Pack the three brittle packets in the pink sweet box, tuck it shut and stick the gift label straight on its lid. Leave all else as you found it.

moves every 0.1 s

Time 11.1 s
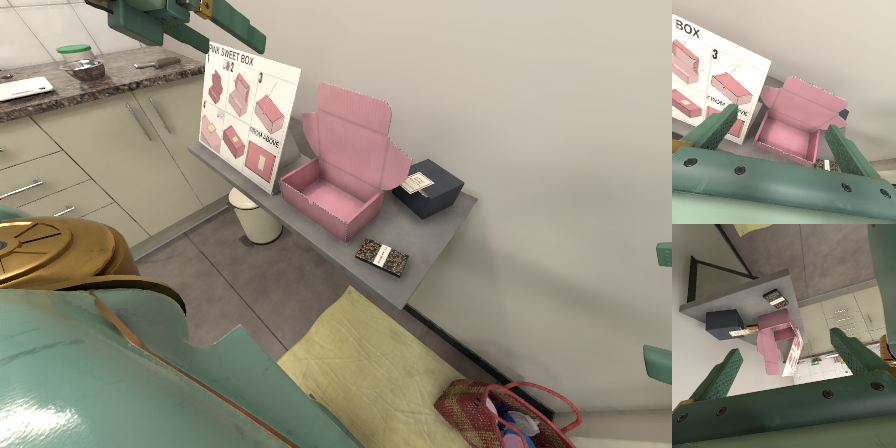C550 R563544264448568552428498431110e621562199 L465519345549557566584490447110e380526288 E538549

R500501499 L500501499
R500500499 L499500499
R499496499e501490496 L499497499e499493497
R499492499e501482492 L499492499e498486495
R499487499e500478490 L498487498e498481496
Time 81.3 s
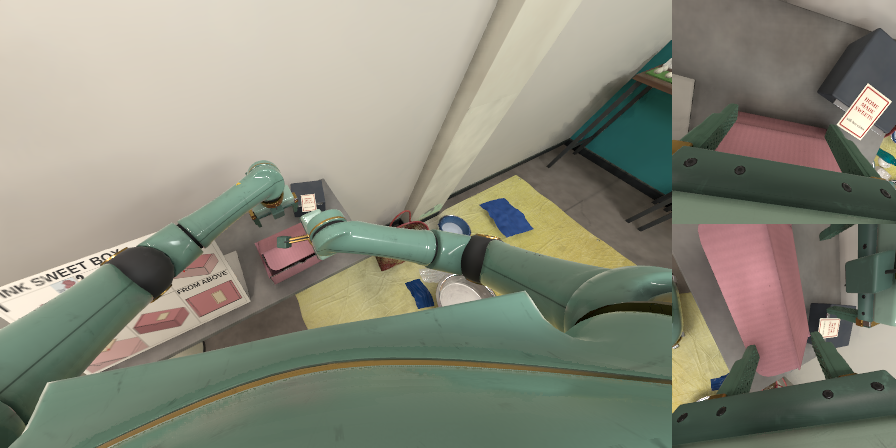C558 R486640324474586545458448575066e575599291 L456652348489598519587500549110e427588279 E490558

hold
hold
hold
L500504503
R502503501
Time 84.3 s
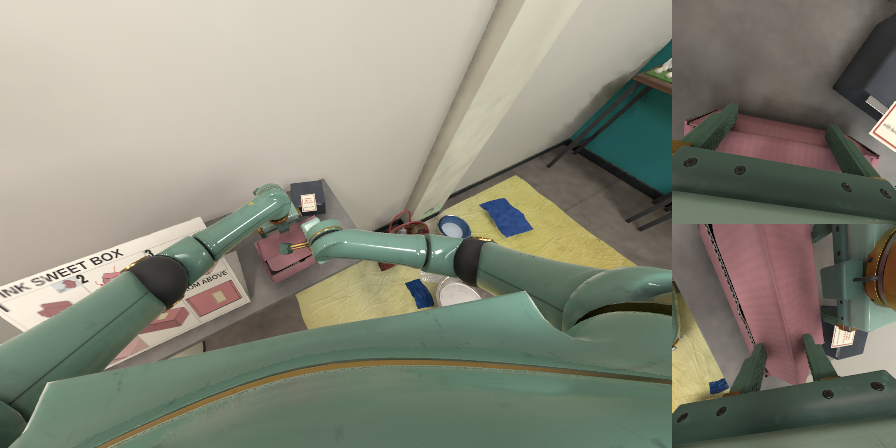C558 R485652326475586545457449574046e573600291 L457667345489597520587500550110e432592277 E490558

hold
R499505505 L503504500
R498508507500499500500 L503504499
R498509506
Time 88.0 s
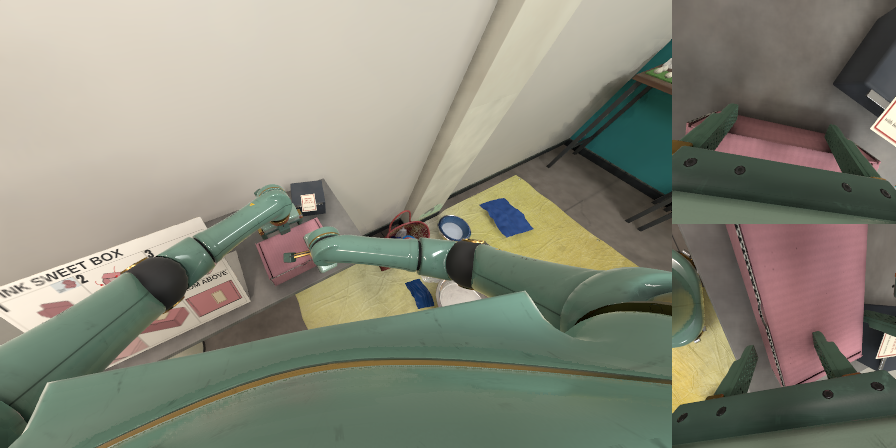C558 R487665321481592533454462580070e570600290 L458668344489597520587500549110e432592277 E490558

R501509501
R501509501
R501501501
hold
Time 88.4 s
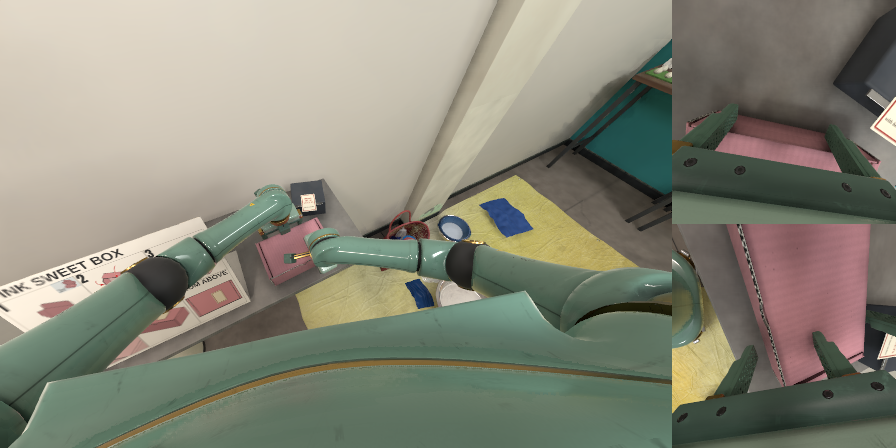C558 R487666321481592534454461580070e570601290 L457668344489597520587500549110e432592277 E490558

hold
R501502501
hold
L501502502
R501501501
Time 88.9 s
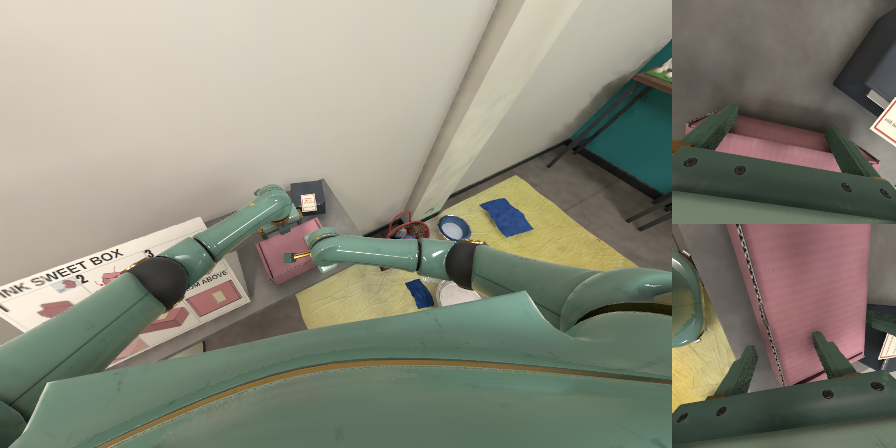C558 R487666321481593533454462580070e570601290 L458668344489597520587500549110e432592277 E490558

R501497501 L502502501
R501492501 L503503499
R501490502 L503503497
R501491502 L504503495
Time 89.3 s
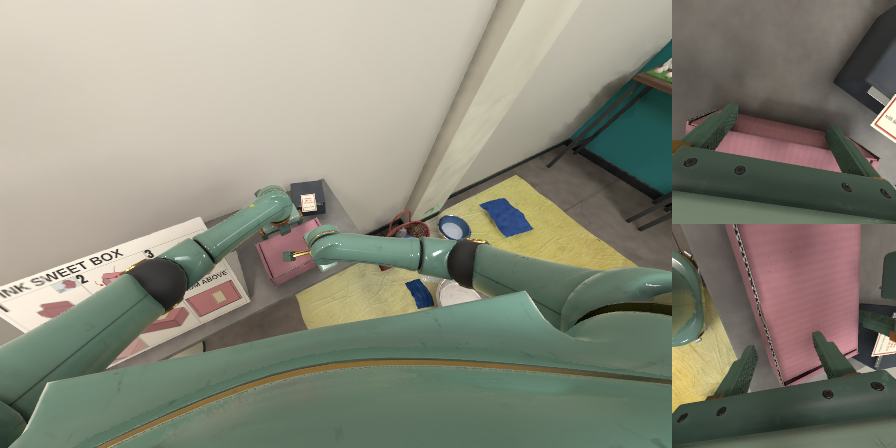C558 R487663321481593533454462580070e571600290 L458667343489597520587500549110e431593276 E490558

L506503494
R501500501 L506503494
L506502494
L505502494
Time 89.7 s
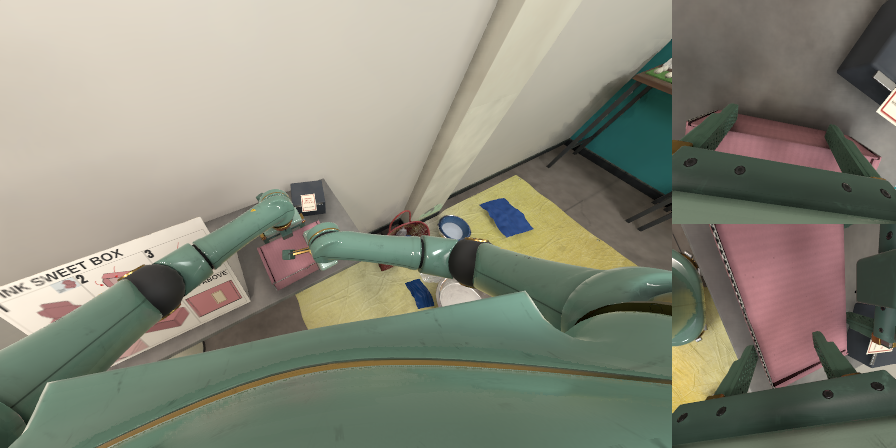C558 R488661321481593533454462580070e571600290 L460667340489597520587500549110e430594274 E490558

L504503497
hold
hold
R502501500 L502502503
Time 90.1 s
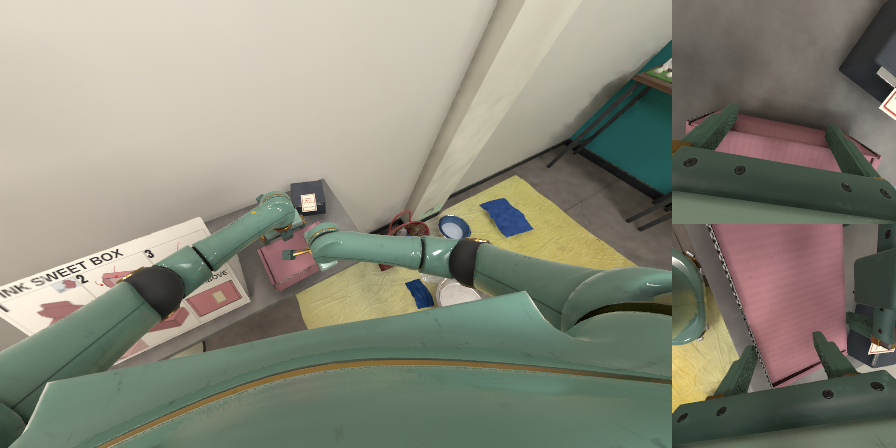C558 R488661320481593532454463581070e571600290 L460667339488597520587500550110e430595273 E490558

R504499497 L500500506
R505492496 L500490506
R503486500501501501500 L501481502500501499500
R502483515505504502500 L501476496501501493500
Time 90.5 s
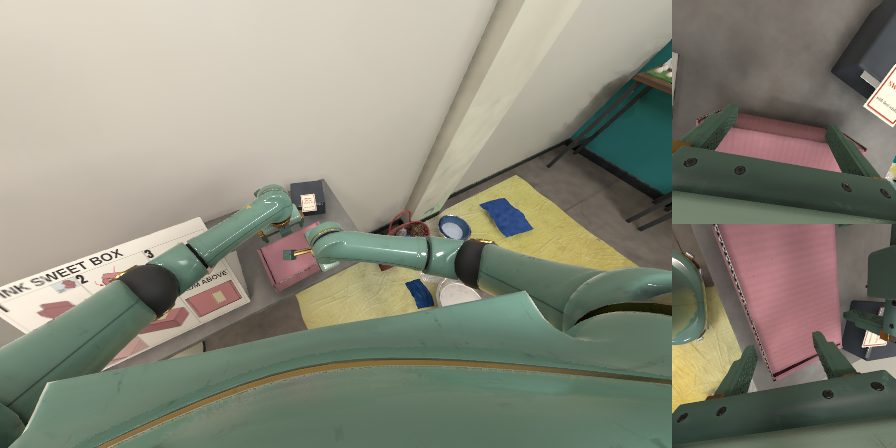C558 R489657319481592533455462580070e573600290 L460663340490597520587499549110e428594274 E490558

R502483532510508504486 L501476490502501485476
R501484546514511508500 L502474483503503478500
R498487554517513511480 L502472478503504473460
R492490556519515510500 L502470475504504471460
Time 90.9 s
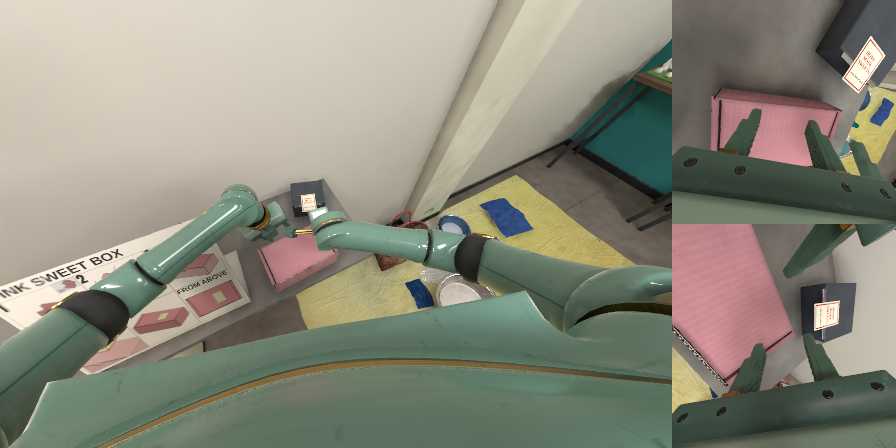C558 R489650336478582553471443577047e573599292 L460651333518595524585472546056e411594264 E490558

R485493553520515507500 L502469475505504471460
R483497542516512503500e455499501 L502473479505503476460
R486502531512509500500e458497501 L502479484504501481483
R493503517507505500500 L502488492502500489500
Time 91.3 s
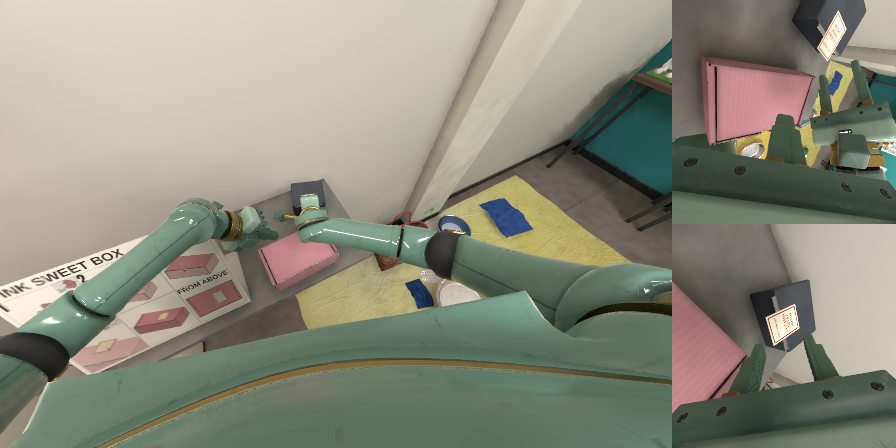C558 R482648355487565575489424564047e560598293 L461638322552580530570440539000e398592249 E490558

R498502506
hold
hold
hold
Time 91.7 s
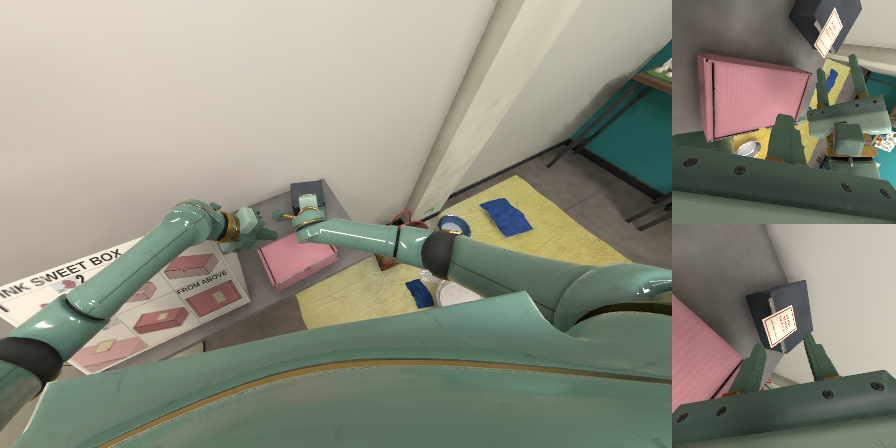C558 R482648355487564575489424564047e558597293 L461637322553579531569439539000e396592247 E490558

hold
hold
R500502501 L501502501
hold
hold
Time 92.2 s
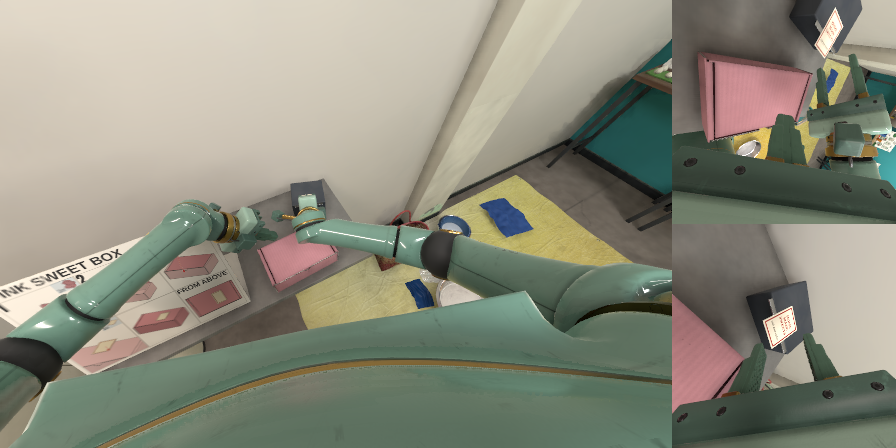C558 R481648355487564575489424564047e558597293 L461638322553579530569439539000e396592247 E490558

L501501501
hold
R501507504
R500515509502501500500
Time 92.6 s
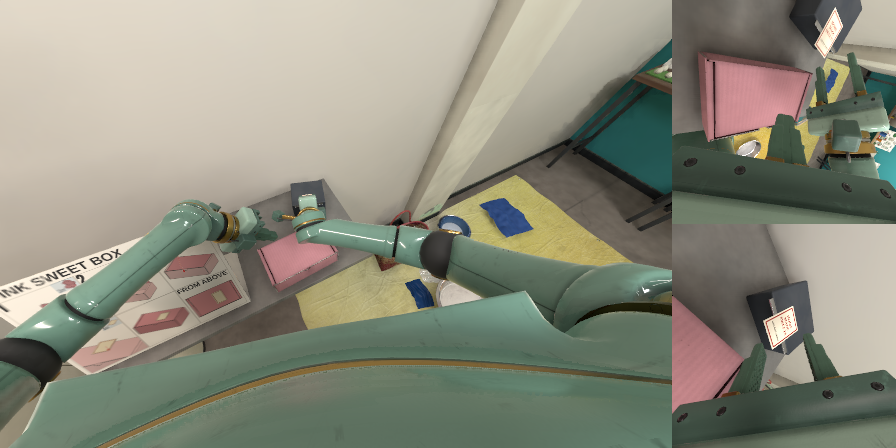C558 R481650356487564576489423563047e558597293 L461637322553579530569439539000e396592247 E490558

R500520513503501500497
R499520513
R499518514501500501495
R499515514
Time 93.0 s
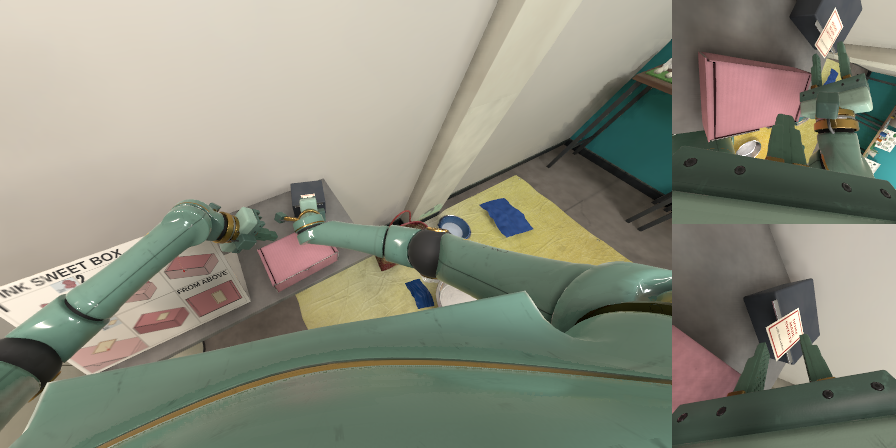C558 R481656361488562578490421561039e552596293 L461637322553579530569439539000e396592247 E490558

R499511511
R500507506
hold
hold
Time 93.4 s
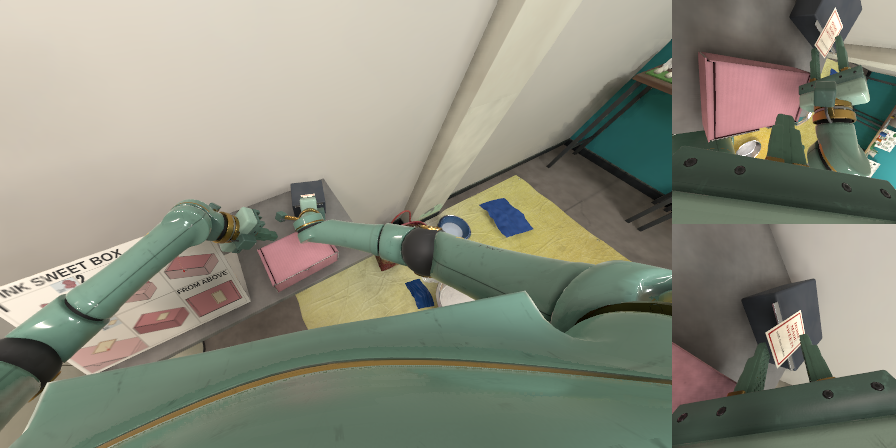C558 R480659364488561578491421561039e548595294 L461637322553579530569439539000e396592247 E490558

R501501501500500500461
hold
R501501504500500500500
R502505504
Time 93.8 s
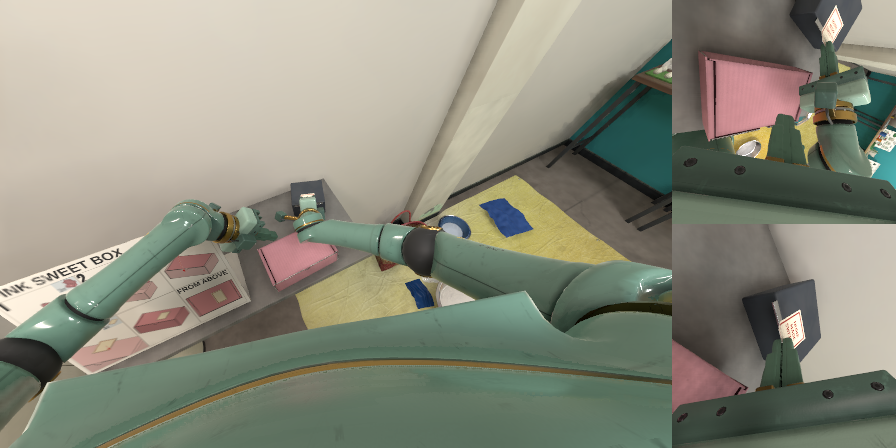C558 R480658364487561578490421560000e549595294 L461637322553579531569439539000e396592248 E490558

hold
hold
hold
R502500502500500500500
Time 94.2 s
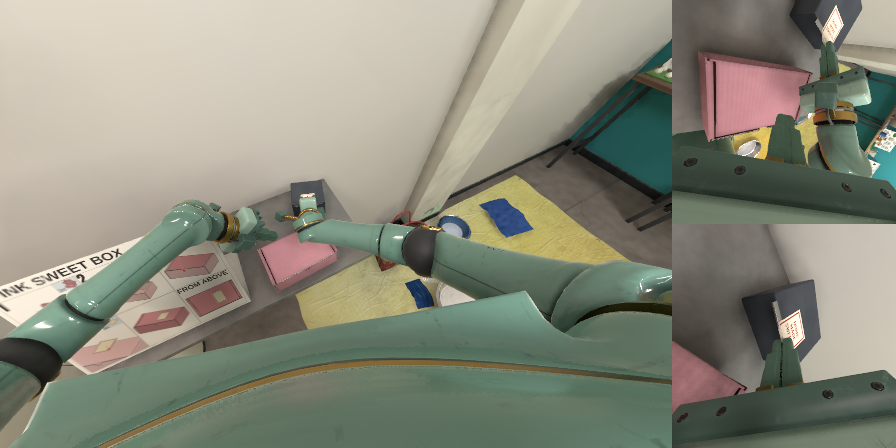C558 R480658364487561578490421560000e549595294 L461637322553579531569439539000e396592247 E490558

R502494501501500500500
R502485500503500500500
R502481498505500501500
R502480494507499501500
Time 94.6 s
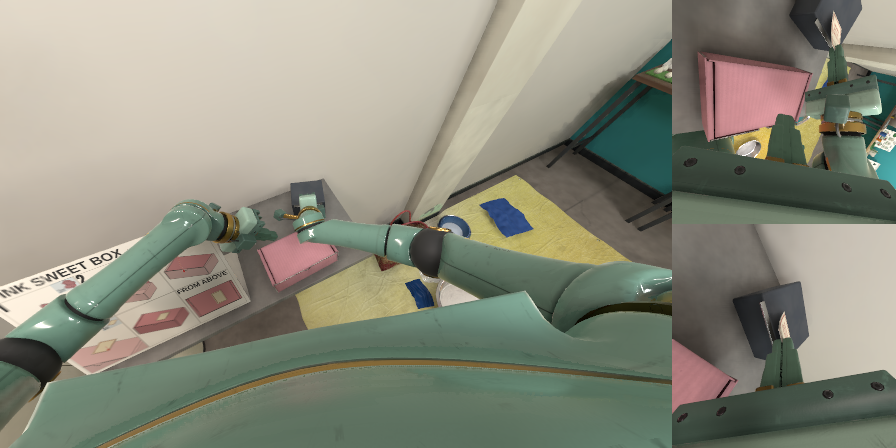C558 R480651362487557581491418556000e553596294 L461637322553579530569439539000e396592247 E490558

R501483489508497501500e509506495
R501492475509494502500e515510490
R501501460508491503500e519515483
R501506449507489504500e520516478
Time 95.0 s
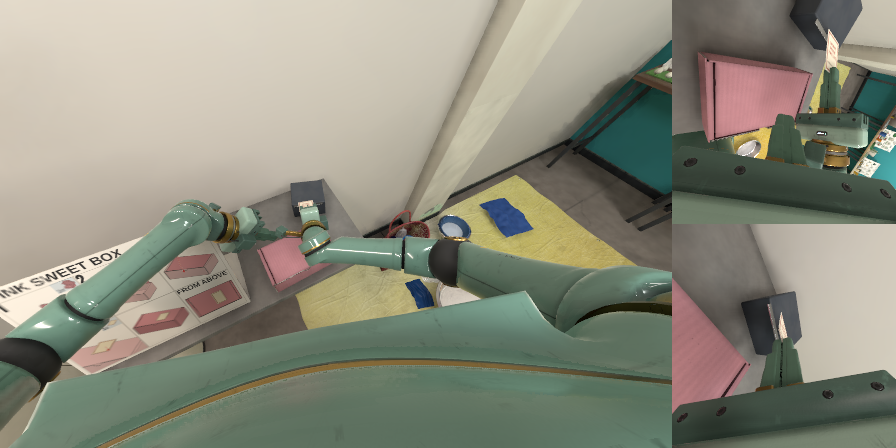C558 R481648349477547585488412545000e562600290 L461637322553579530569439539000e396592247 E490558

R501508445506488505500e519515478
R501509446506487504500e518512480
R501509449506486502500e515510483
R501508457506487501500e509507486
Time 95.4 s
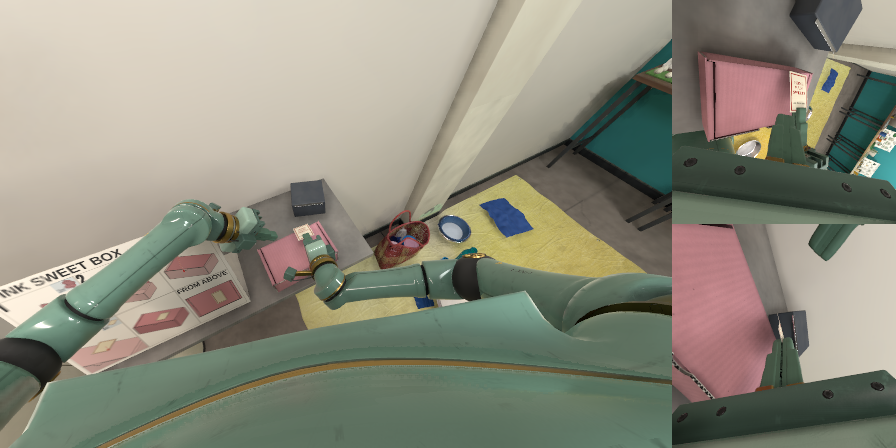C558 R481650329461539583485408536000e573604284 L461637322553579530569439539000e396592247 E490558

R501507466506490501500
R501504482504494501500
R501503494
hold
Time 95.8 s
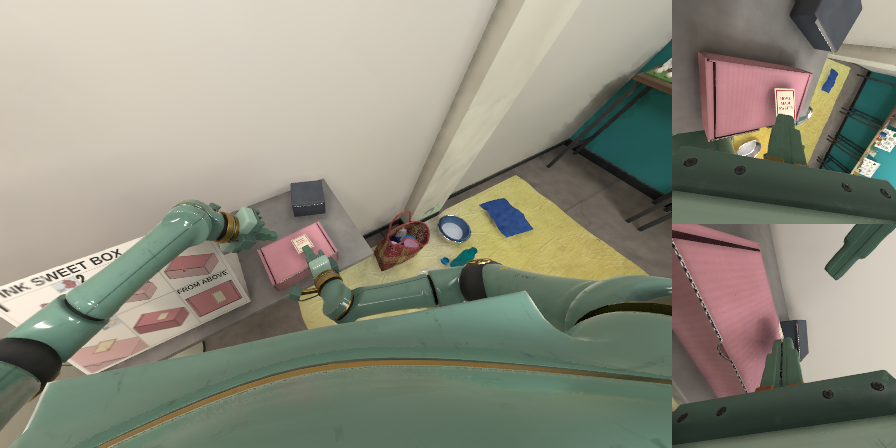C558 R481651320453534581483406529000e576605281 L461637322553579530569439539000e396592247 E490558

hold
R500508501 L509509507
R499514501 L516516512500500499500
R499516501498501499500 L519519515500499499500
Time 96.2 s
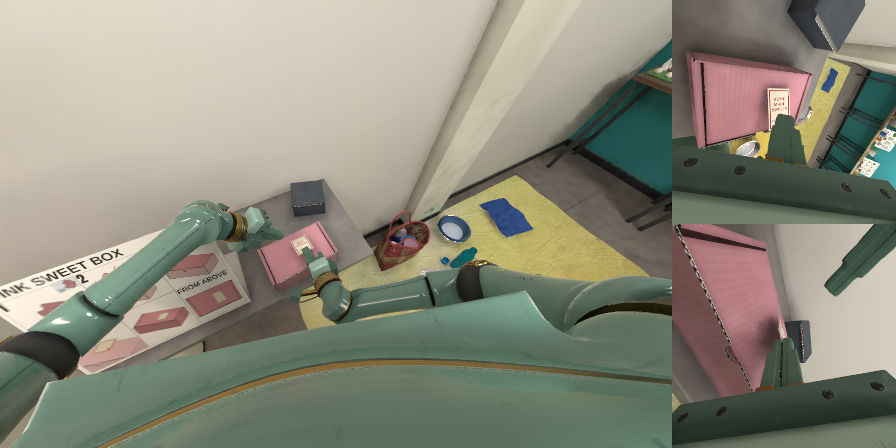C558 R481654320453534581483406529000e575605281 L464641324554579530568438539000e399594249 E490558

R500513502496501497500 L518519515
R500511502492500495500 L517520513
R501509502489500494500 L516521512
R501507502488500494500 L515522511
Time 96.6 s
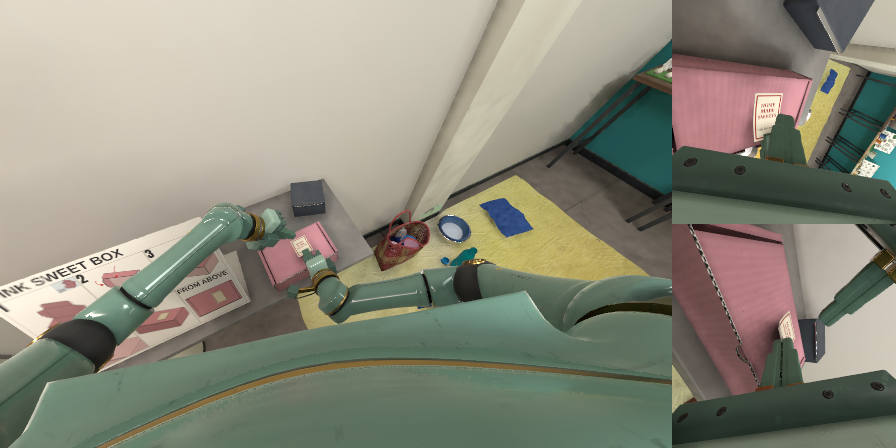C558 R480658320456547577476412541000e574605281 L472650330554579530568438540000e408598253 E490558

R500506502489500494500 L514523509501499500500
R500506501489500494500 L512522507
R500505501490500495500e488498506 L510521506
R501503502494500497500 L506517505
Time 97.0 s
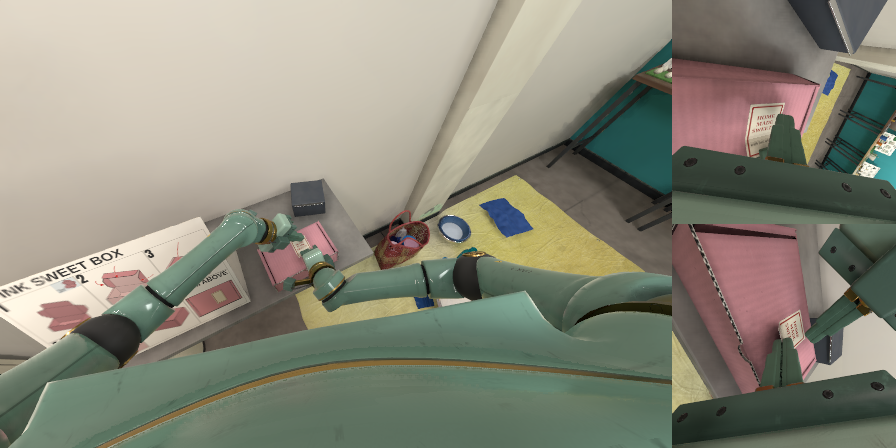C558 R480660320461561569470421553000e573604284 L476658332554578531568438539000e415601255 E490558

L503514503
L501511502
R501502501500500500512 L501509501
L501506501
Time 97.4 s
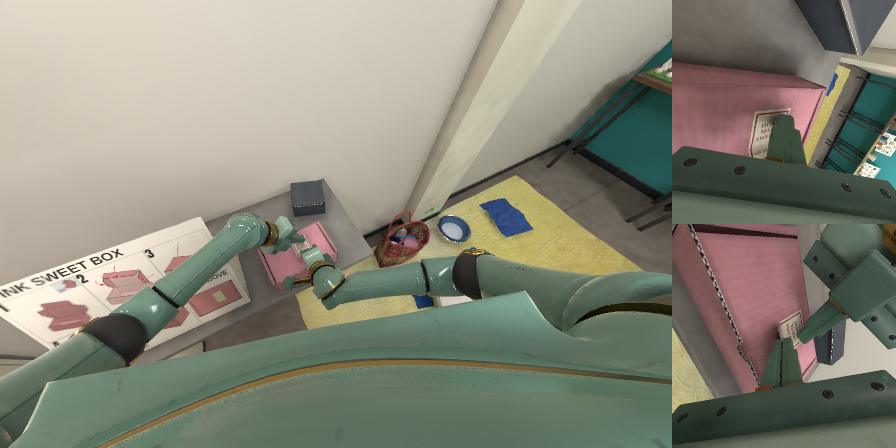C558 R480660320461561568469421553011e573603285 L476661333554578532567437539000e417601256 E490558

hold
hold
hold
hold
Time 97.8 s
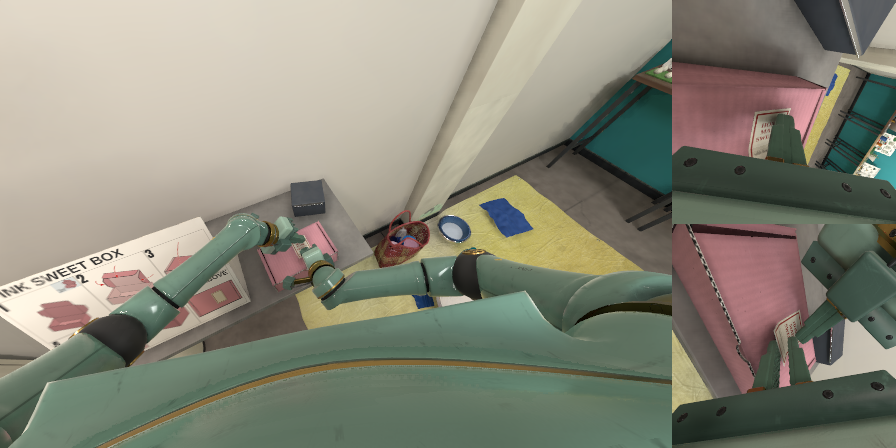C558 R480660320461561569469421553012e573603285 L476661333554578532567437539000e417602256 E490558

R504499496
R506494492498500499500 L501506501
R507490491
R509489493499500499509
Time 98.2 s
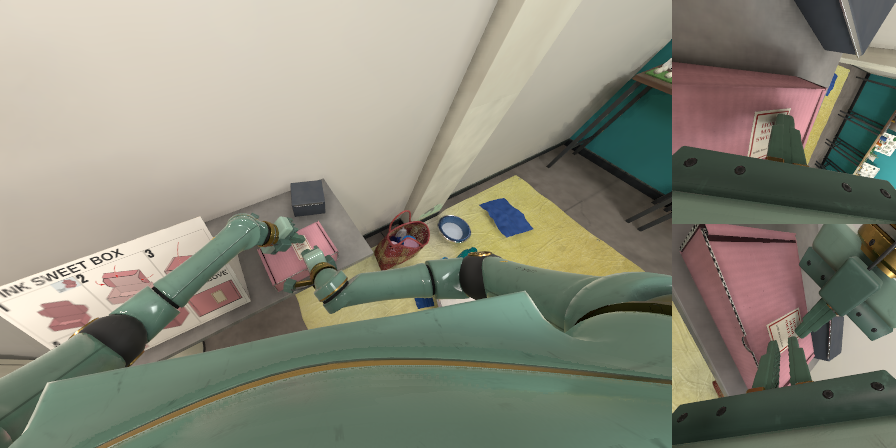C558 R482657317461563568469422554012e576603285 L476661333554578532567437539000e417602256 E490558

R518482500
R528473508500500500540 L501505501
R537466515500501500540 L501501500
R542463517500501500518e533483507 L502497498
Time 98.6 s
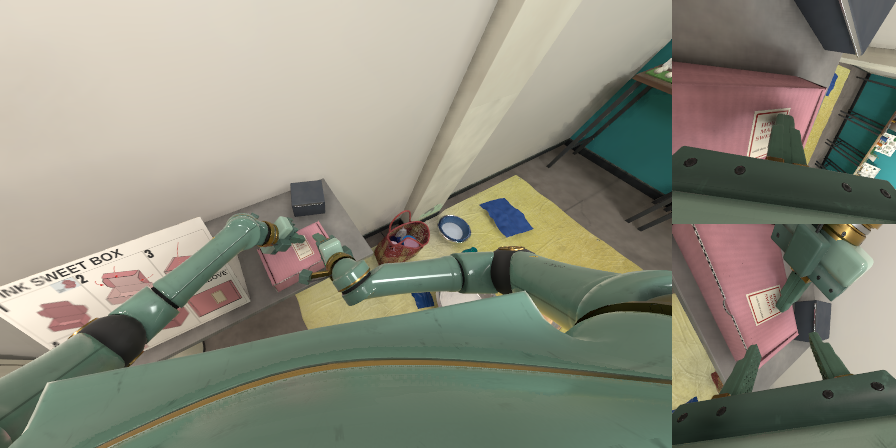C558 R494643319462563567468423555061e587600285 L476661332554578532568438539000e416601255 E490558

R543464517e534479508 L506496492
R539468516 L509498487
R528478512500500500500 L508506489
R517489508 L505511496e497505487
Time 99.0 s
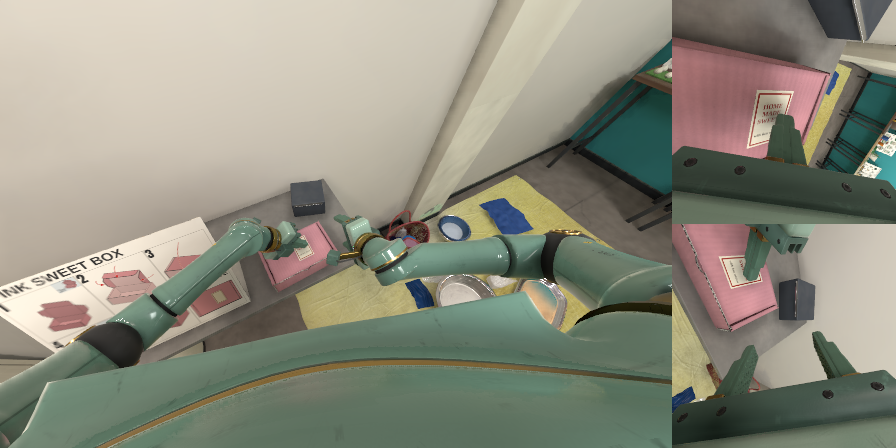C558 R508631324462563567468423555069e603589288 L479661328553578532568438539000e415602253 E490558

R508496506 L503510500
L501506501
hold
hold
L501501500
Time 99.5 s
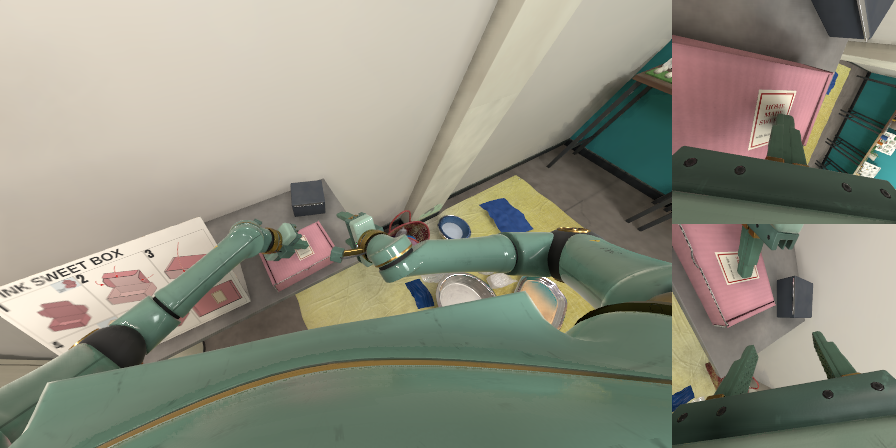C558 R509630324462563567468423555069e605588289 L479661328554578532567437539000e417603252 E490558

L502497498
L506495492
L509498487
L509505489
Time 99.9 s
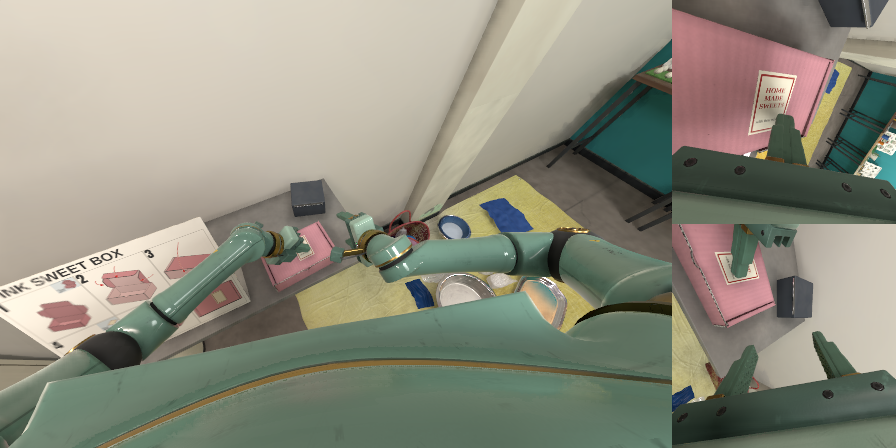C558 R509630324462563567468423555069e605588288 L481660324553578532568438539000e416604249 E490558

L506511495
L503511499
L501507501
hold
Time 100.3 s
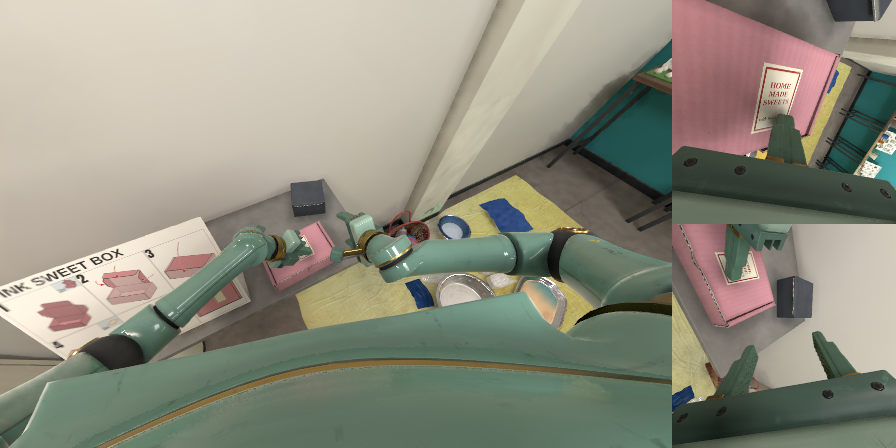C558 R509630324462563567468423555069e605588289 L482662322554578532567437539000e417605248 E490558

L501505500
L500497500
L497487498499500501520
L490474498499500500500
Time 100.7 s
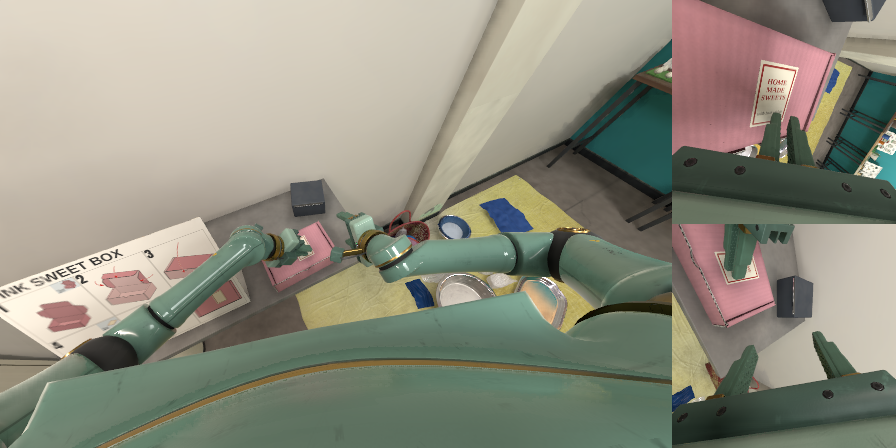C558 R509630324462563567468423555069e605588288 L481657321553578532568438539020e415604248 E490558

L484467497499500500535
L480463497
L477461497500500500525e464481487
L476461497e464479486
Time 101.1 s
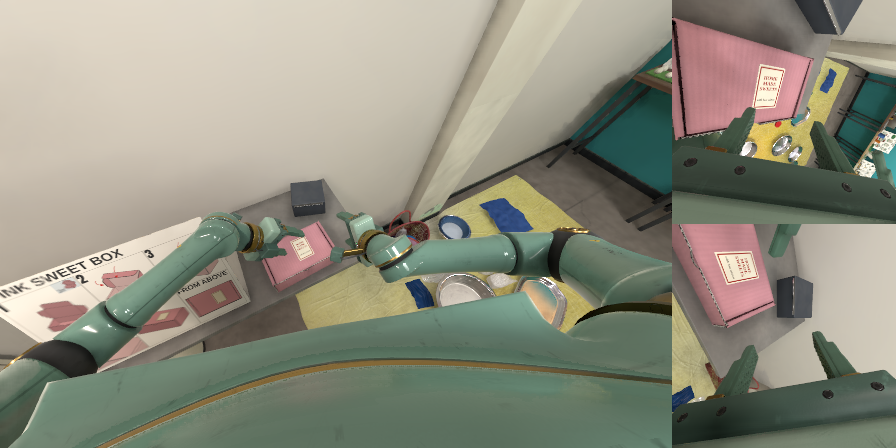C558 R509630324462563567468423555069e605588288 L472641319553578532568438540070e404598247 E490558

L478464496e466478487
L486477498
hold
L501500502
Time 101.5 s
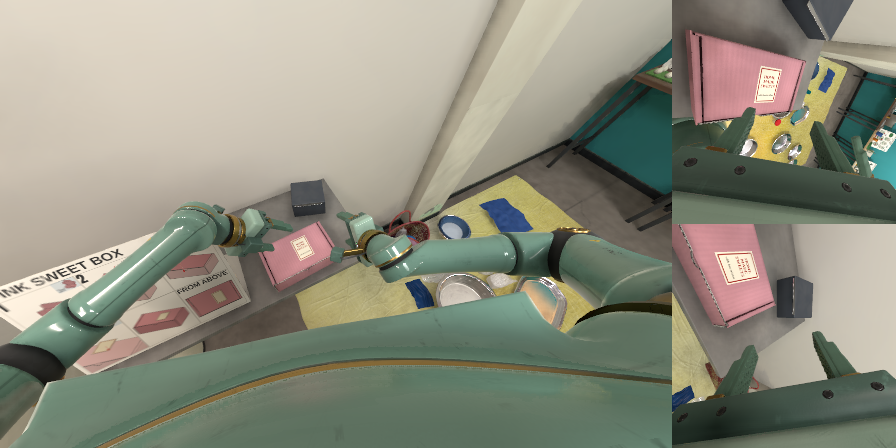C558 R509630324462563567468423555069e605588288 L467633318553578532568438540070e397593246 E490558

hold
hold
hold
hold
